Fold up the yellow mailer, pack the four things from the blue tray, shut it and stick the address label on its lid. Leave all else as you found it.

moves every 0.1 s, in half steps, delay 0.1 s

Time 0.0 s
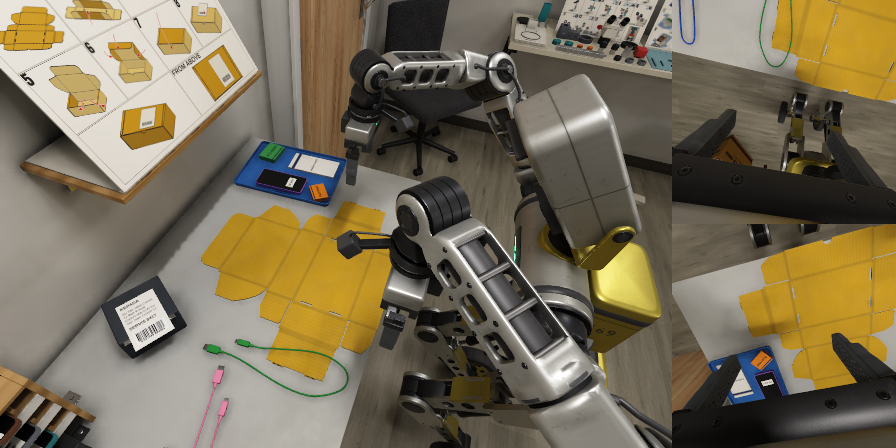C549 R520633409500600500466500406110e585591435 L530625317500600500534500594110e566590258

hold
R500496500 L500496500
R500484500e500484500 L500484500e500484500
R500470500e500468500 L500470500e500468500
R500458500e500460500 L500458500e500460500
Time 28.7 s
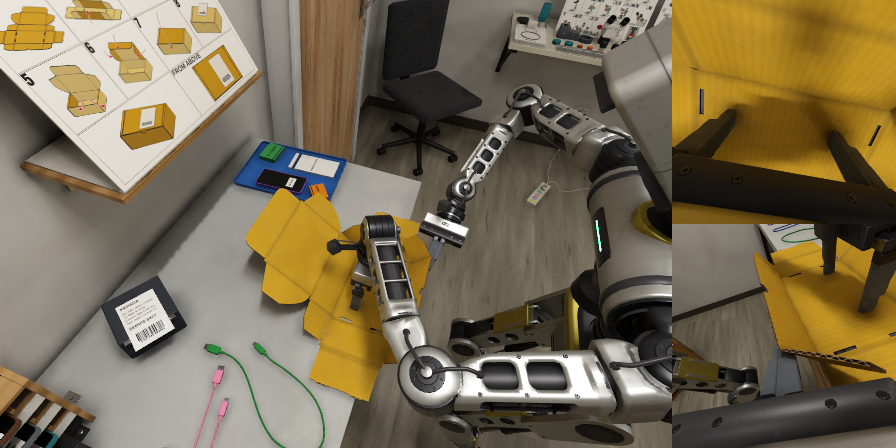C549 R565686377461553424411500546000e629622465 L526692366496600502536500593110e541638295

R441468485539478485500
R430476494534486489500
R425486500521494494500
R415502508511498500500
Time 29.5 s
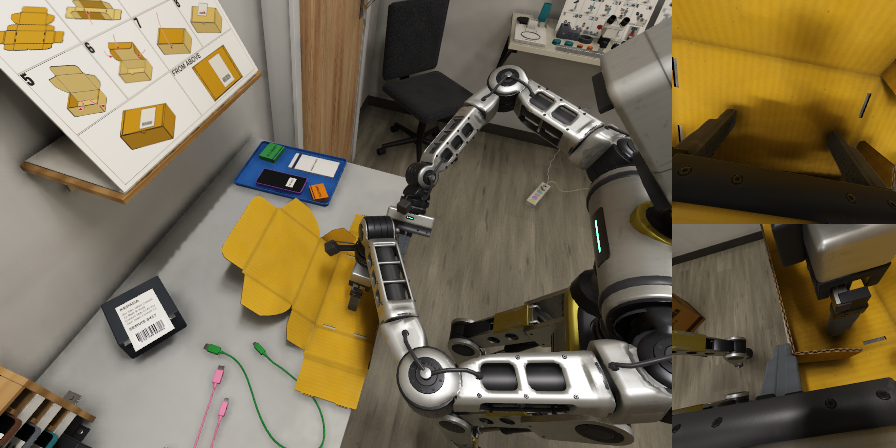C549 R548683379479574436405501532000e608608455 L524692366494600502533500594110e541638294

R562498518476500509500
R553510527479500508500
R547516536479500508500
R538520550479500508500
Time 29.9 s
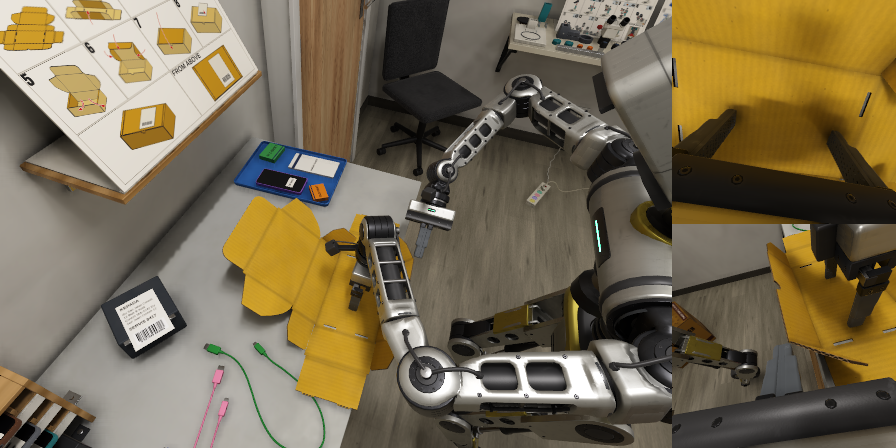C549 R560681383474559424405500532000e626618465 L524692366494600502533500594110e541638295

R527520561482500504500
R508514550488500502500
R491506533494500502500
R468496523
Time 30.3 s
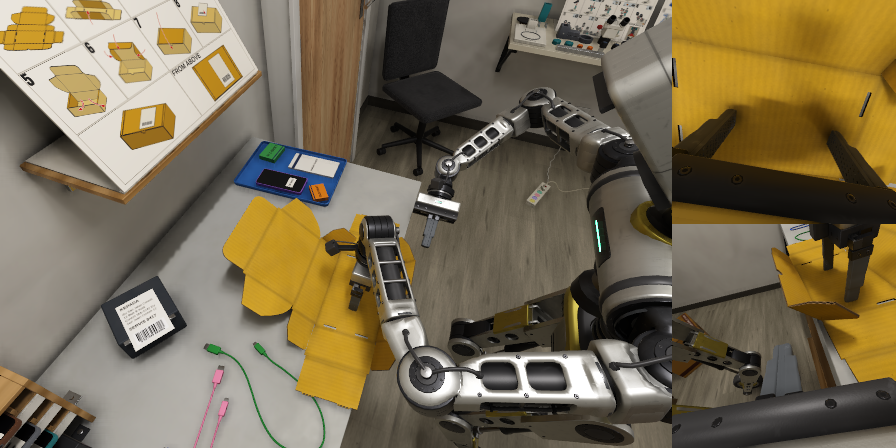C549 R566684394471548417405500533000e641626467 L524692366494600502533500594110e541638295

R451488516e464496494
R445486501e452492492
R450486486e453498489
R459486470e460502489
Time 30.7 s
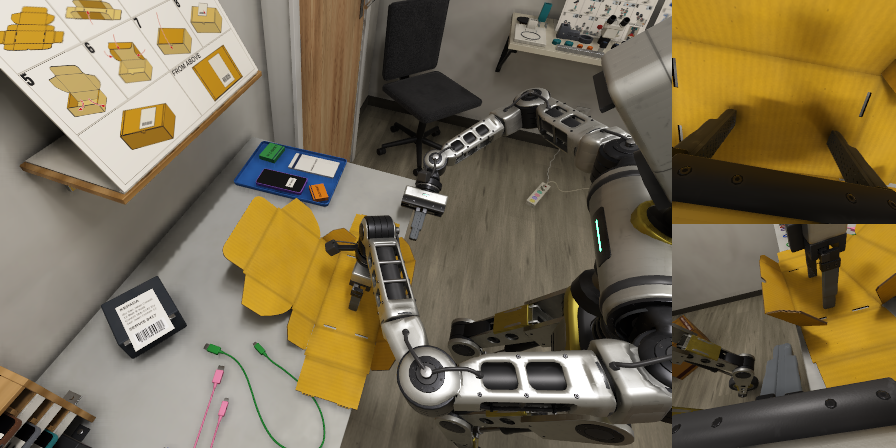C549 R557682397471547417405500533000e634626466 L524692366494600502533500594110e541638295

R470488458500500500500e462500489
R483494447e466498489
R492498439
R508506435
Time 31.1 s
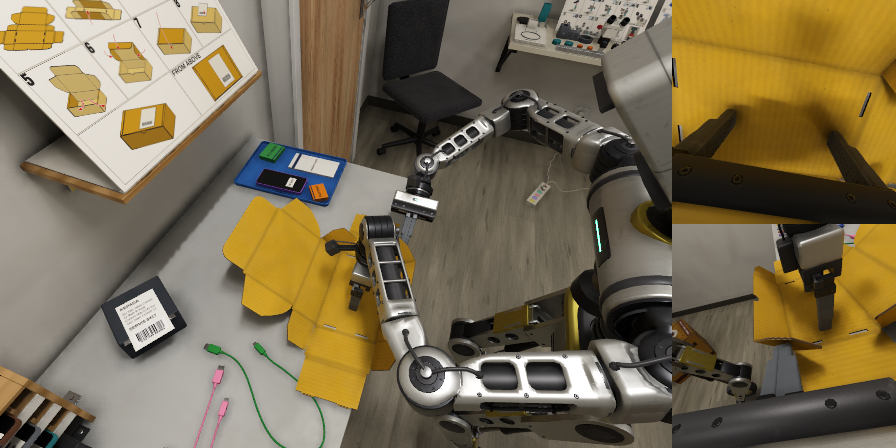C549 R551680388472547417405500532000e626626464 L524692366495600502533500594110e541638295

R518514440
R512510464
hold
hold
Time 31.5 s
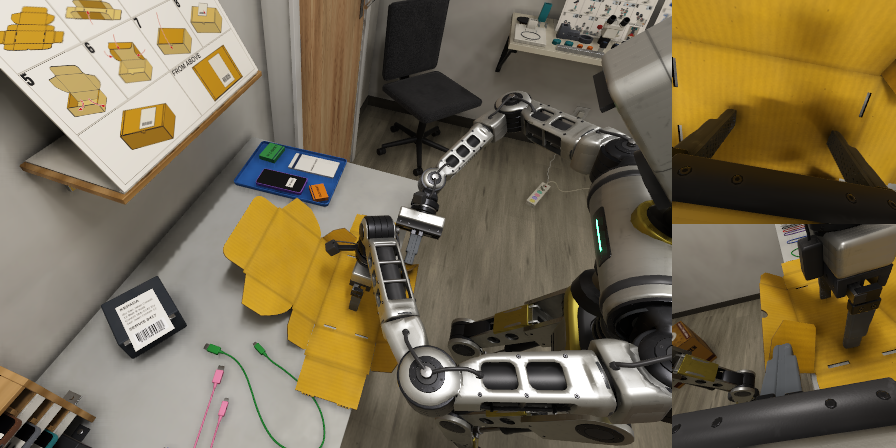C549 R553681377471547417405500532000e622627462 L525692366495600502533500594110e541638295

hold
hold
hold
R500500504
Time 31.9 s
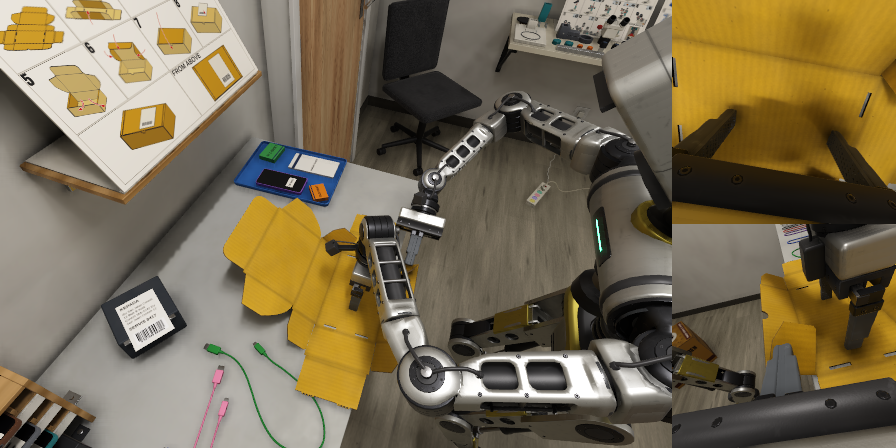C549 R553681376471547417405500532000e622627462 L525692366495600502533500594110e541638295

R493496528502496499500
R489490551504494499500
R493490556 L515518501
R505496549 L522516502499502496500
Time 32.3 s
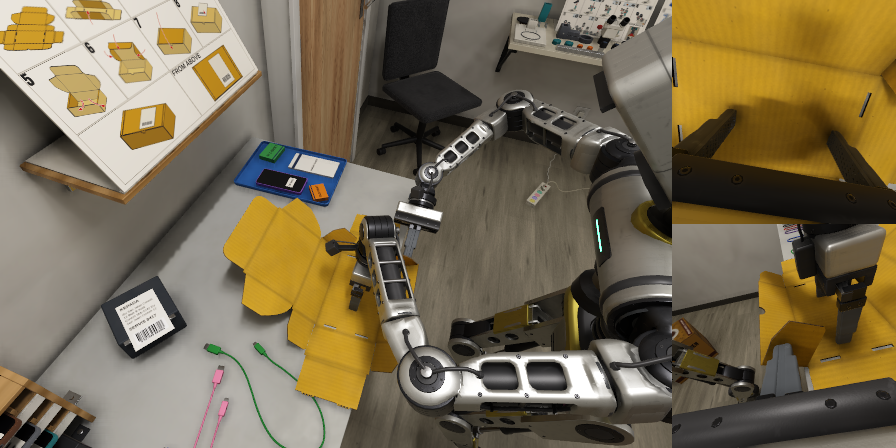C549 R552680382474549417405500530000e623626463 L525692366495600502533500594110e541638295

R523502556498504501500 L530514506499504496500
R537504565494510502500e567496520 L536514510
R545506571492512503500 L536514512499504496500
R544506567492510503500 L536514510499506498500
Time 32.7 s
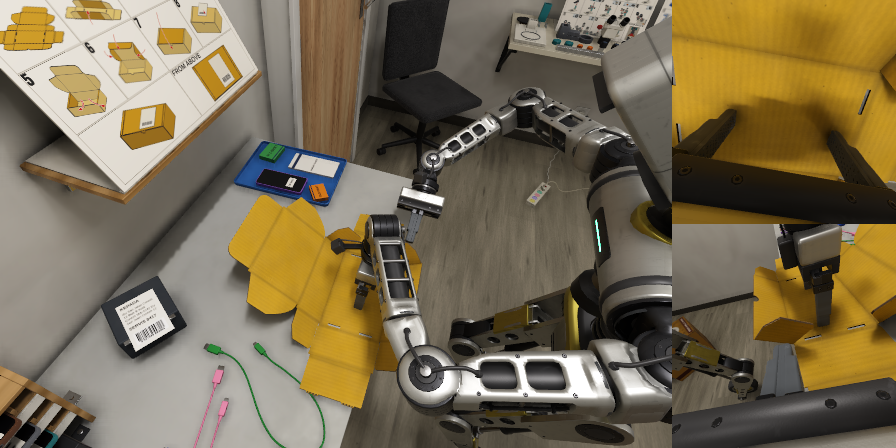C549 R556680395470547417406500533000e634625466 L528692368495600502534500594110e542638295

R526506542496506501500 L536514510499506498500
L536514510499506496500
R498500501499500498500 L536514510499506496500
L534514511
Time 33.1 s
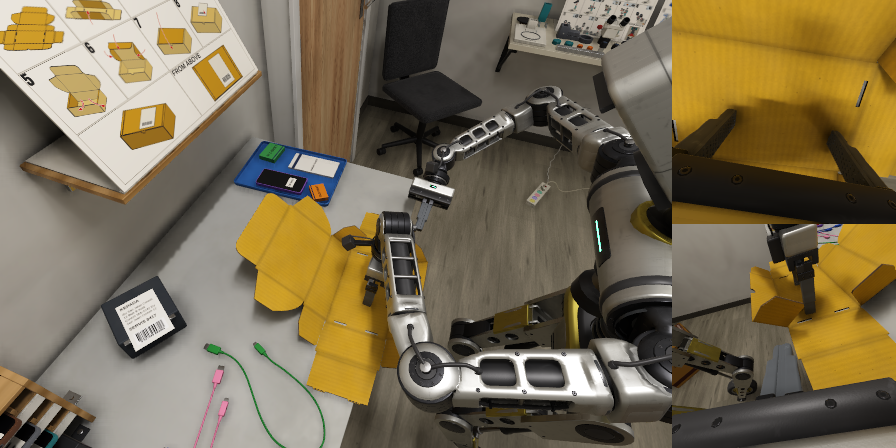C549 R563680404465544417408499538000e644625468 L534692370495600502537500593110e542639297

L526514507499504498500
R500502500
hold
hold
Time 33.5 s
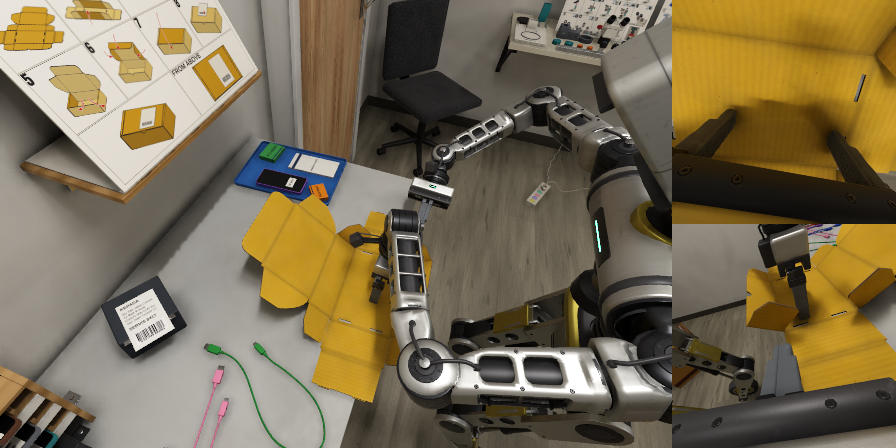C549 R563680404466544417408500538000e644625468 L538692371495600502539500592110e542639298

R506490493519484510516 L514514503499504496500
R514478486537466520500 L519514506499508496500
R517472483543460525500 L521514505499508496500
R517474483543460525500 L521512505499508498500
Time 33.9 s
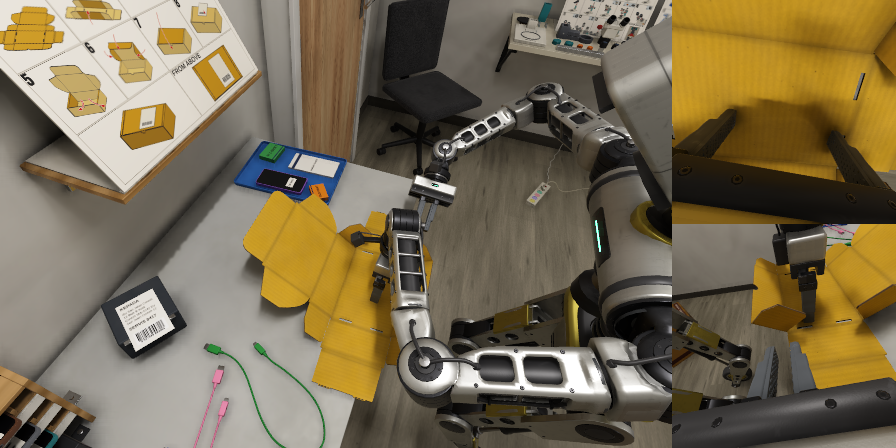C549 R564679403470550419405491530016e643622468 L538692371496600502540500592110e542639298

R515474484543460525500 L511500502499506498500
R513474484542460523500 L497486497
R511478483542460523500e471462496 L472482489499496498500e498496490
R508484480543460525500 L454490479500490500500
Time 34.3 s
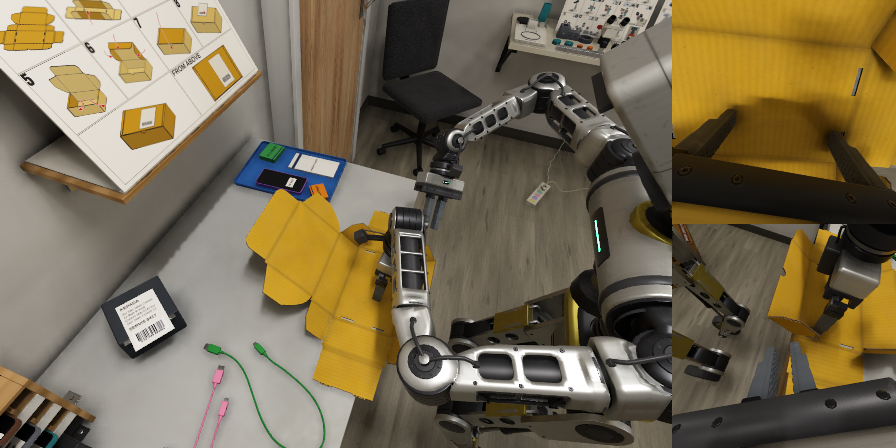C549 R568672399483573434406468488016e639615468 L540691372496600502544500590110e542639299

R503492480543460525500 L445500471500486500500
R498498477542460523500 L443502472500486500500
R493502475542462523500 L461508482500490500500
R492506473543462525500 L485518493
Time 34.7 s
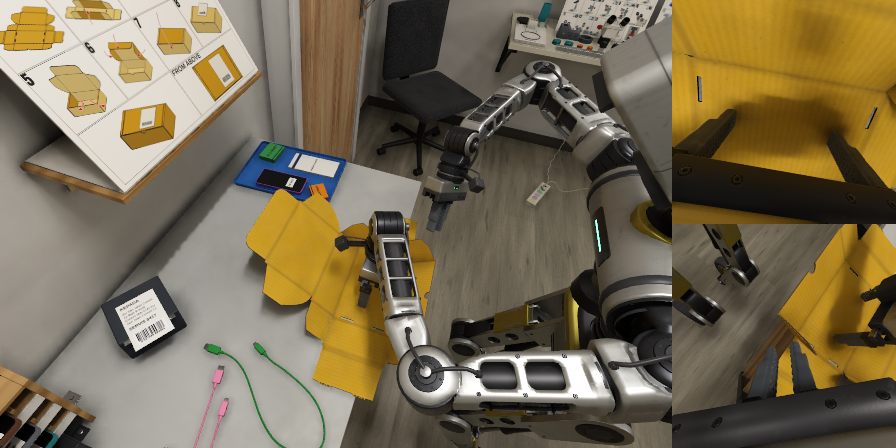C549 R569670395485587454420462454016e630607465 L530690367496600501537500593110e541638295

R491508471543460525500e432464465 L497528499
R490506474540462522500 L500530500
R492504484524478513500 L500530500
R495502498508494504500
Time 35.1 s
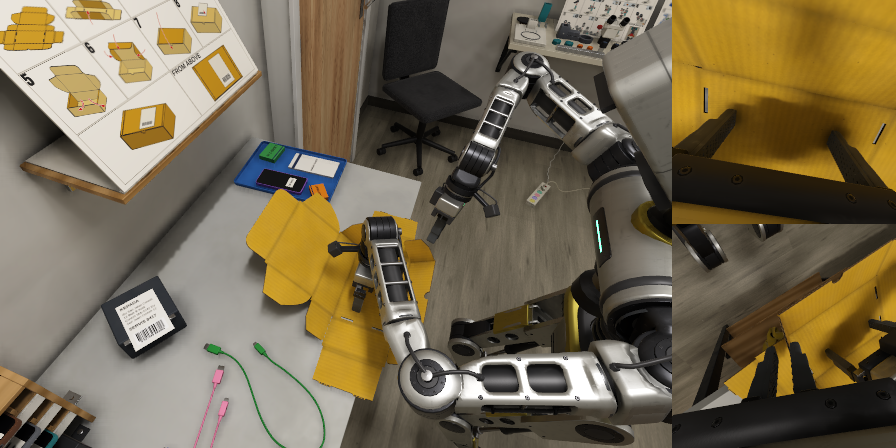C549 R567671388477596482449472419016e615600458 L526692365496600501534500594110e542639294

R497502503
hold
hold
hold
R496504501500500500500 L500530500
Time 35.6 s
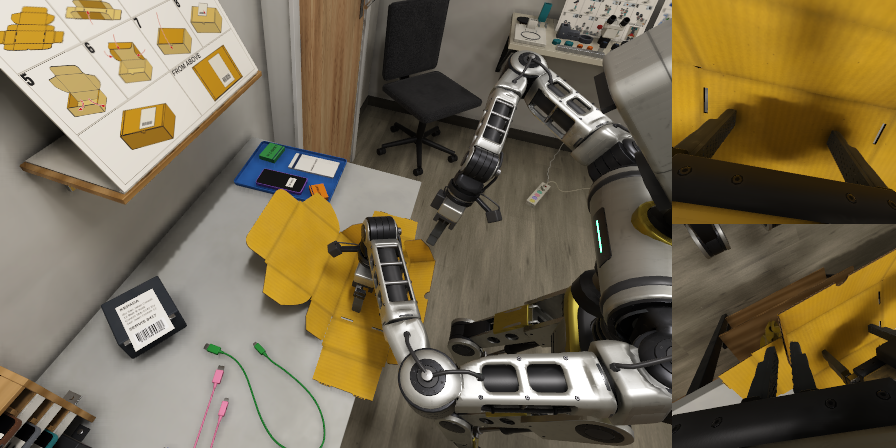C549 R566671388475596484452474416016e613600457 L526692365496600501534500594110e542639294

R494504502
hold
hold
hold
R491522499498500501497
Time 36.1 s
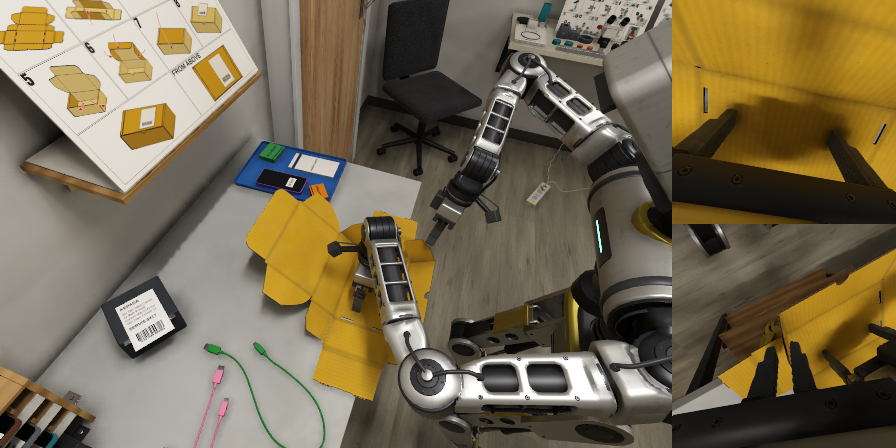C549 R566671388475596485452474416016e613600457 L526692365497600501534500594110e542639294

R485542495
R485548495496500500500
R485544495494500500500
R487530499485506501500
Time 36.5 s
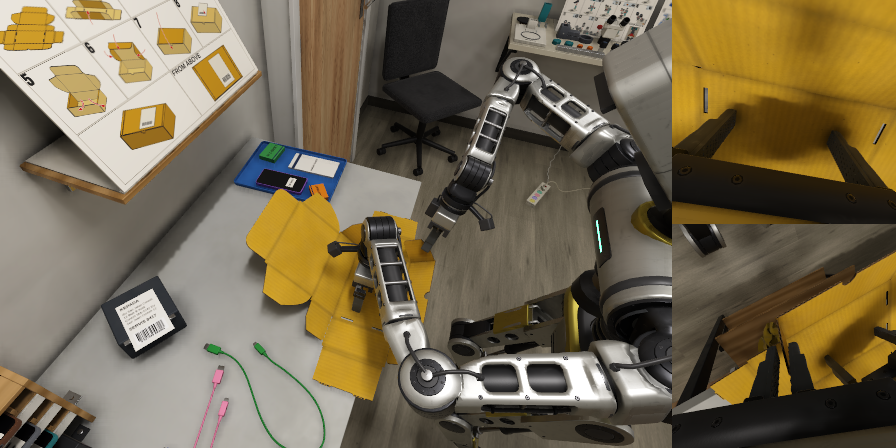C549 R564678387475595483452472417013e611604456 L526692365497600501534500594110e542639294

R490516502476514498500
R494508507463520499500
R495502508454526498500e564526534
R495500508452530496500
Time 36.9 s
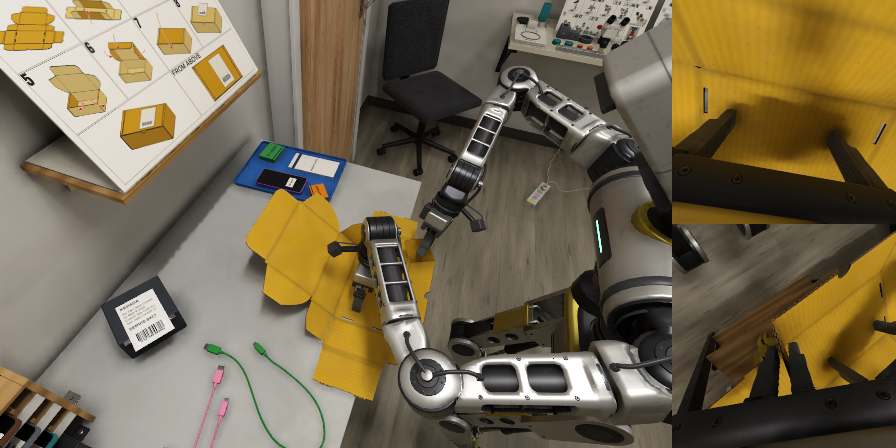C549 R562683387473591468445458428013e616611460 L526692365497600501534500594110e542639294

R493500509454534496500
R495502510456536495500
R495502508457538494500
R495502508460540491500
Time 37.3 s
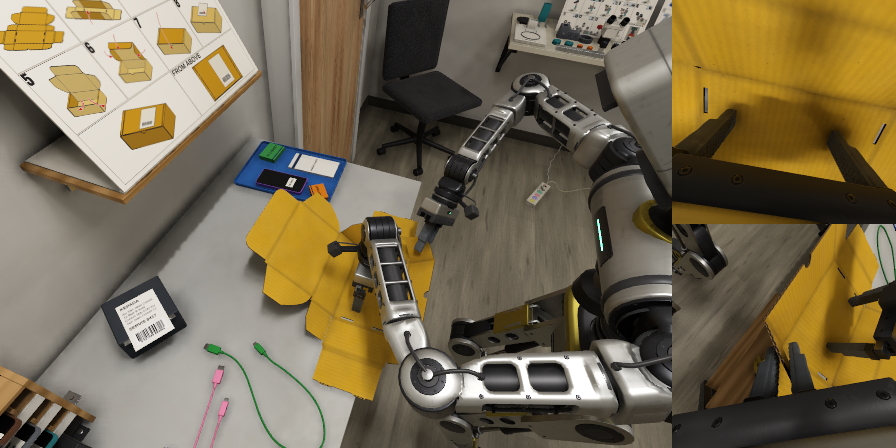C549 R562682389464576446429440462014e630617466 L526692365497600501534500594110e542638294

R494500507463542486500
R491498505467542480500
R491498503472542476500
R490496502475544473500
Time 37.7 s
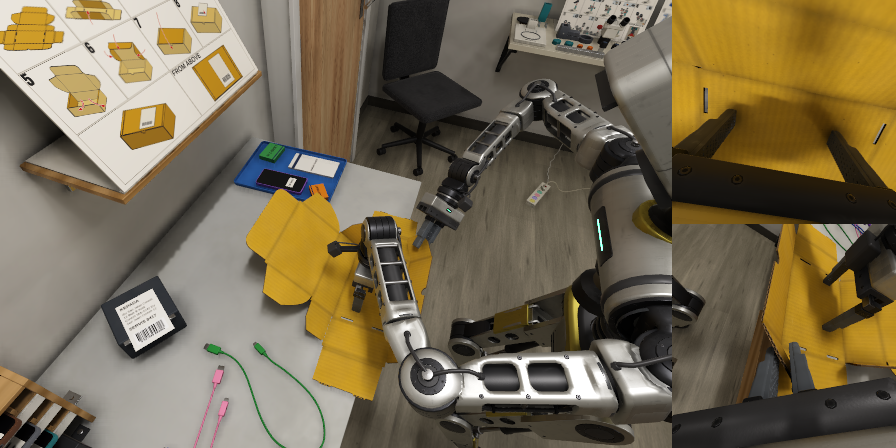C549 R562683391454565440417444503015e638621467 L526692365497600501534500594110e542638294

R489496500477540472500
R490494497484524485500
R492494495492510496500
R492496496498502501500
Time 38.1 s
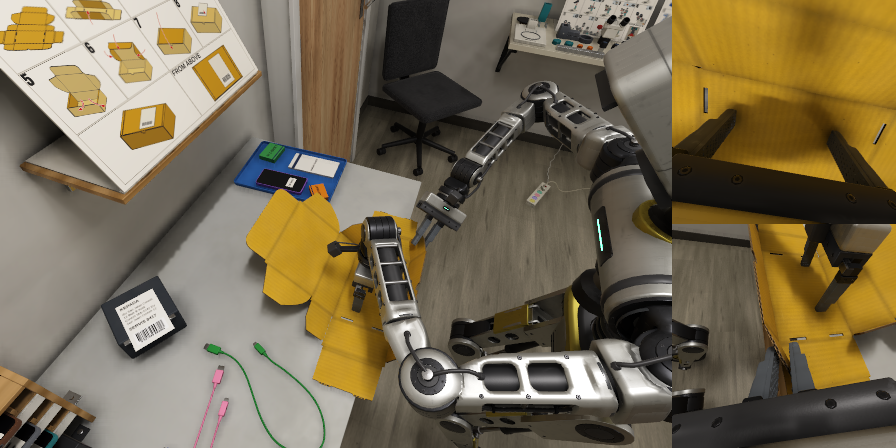C549 R561683392450565443414462533014e639622467 L526692365497600501534500594110e542638294

hold
hold
R493500498493520492500
R491500499486538484500
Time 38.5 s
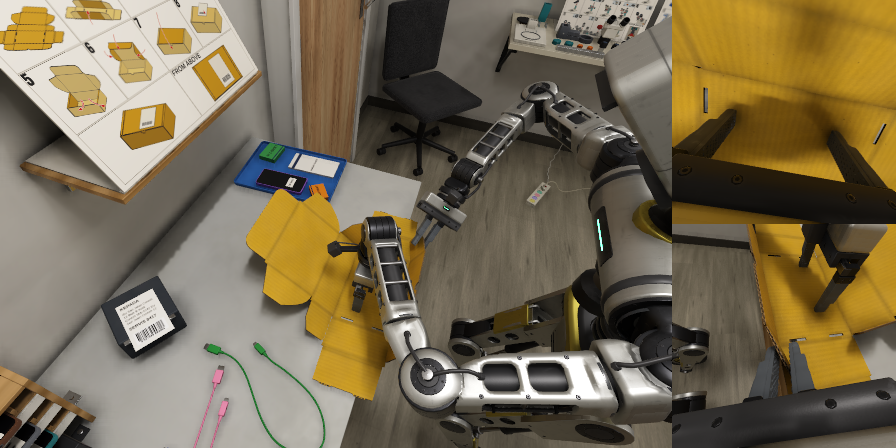C549 R561682392449565444414463534014e639622467 L526692365497600501534500594110e542638294

R485500501486536473500
R480502503487526464500e467488497
R477504506490516455500e451478495
R475504507490508450500
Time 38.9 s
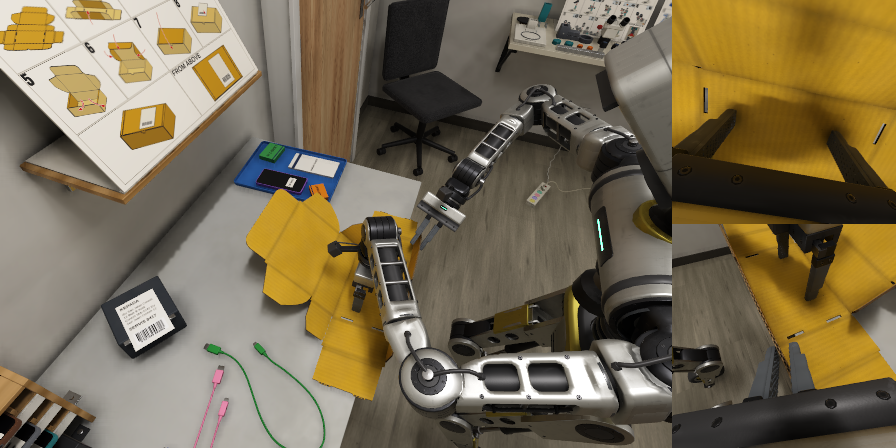C549 R559682392450570449420484557014e637623467 L526692366496600501534500594110e542638294

R473506508491502448500
R475506507491498448500
R475508507492494450500
R473510508493490452500
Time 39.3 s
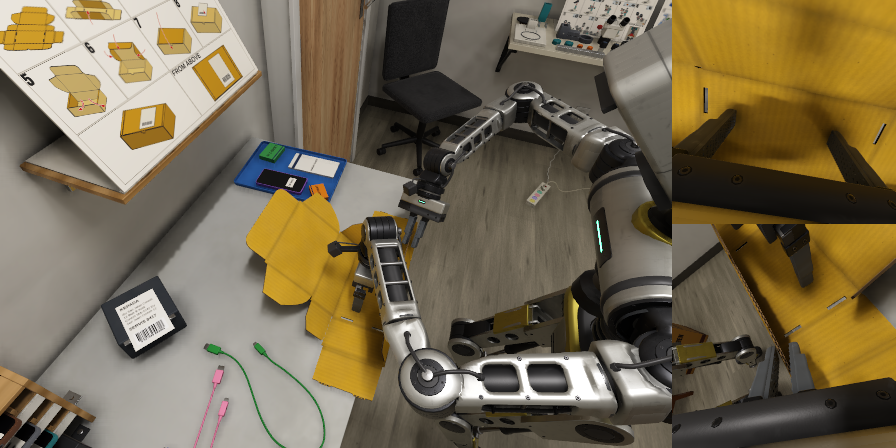C549 R555683393479581445422520559014e624621463 L526692366496600501534500594110e542639294

R473514508492488450500
R474516505492486450500
R476516505491486452500
R478516504490486457500
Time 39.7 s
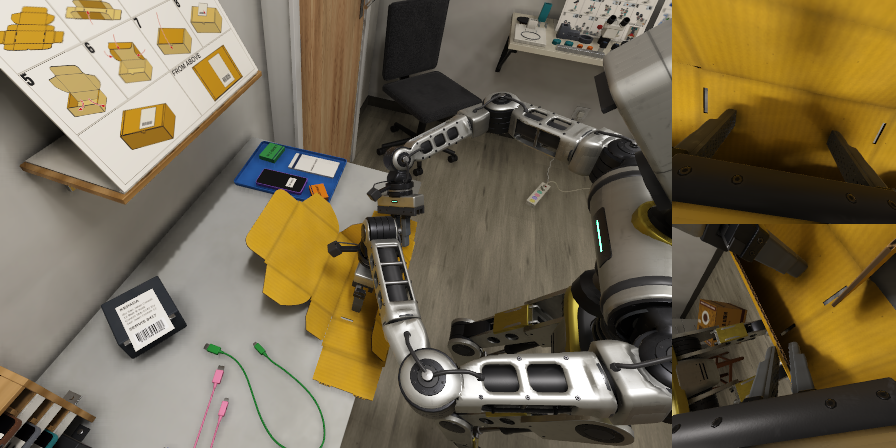C549 R551686395516578439431553549014e607625454 L526692366496600501534500594110e542639294

R481516505497492474500
R486514503502500493500
R494508500507508519500
R501502497510514539500
